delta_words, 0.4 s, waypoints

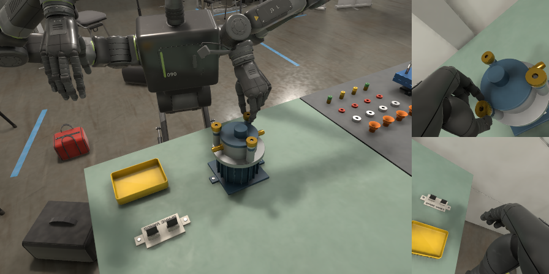R -300 288 558, 0 100 0, 17 0 -99, 96, tips 15 -12 123, 21 106 124, 4 106 125, -13 107 122, -28 104 102. L 95 439 608, 0 100 1, -44 -1 90, 15, tips 14 -26 124, 15 -67 126, 6 -45 63, -10 -42 56, -22 -42 51. Base. Camera 1417, -3 65 76, 100 5 0

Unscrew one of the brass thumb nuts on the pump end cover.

R right 2 up 1 away 1 tipaway 0t500500500 L right 2 away 1 cw 48 open 6t500504500i500497500m500500502r500501501l501501501 B500500500
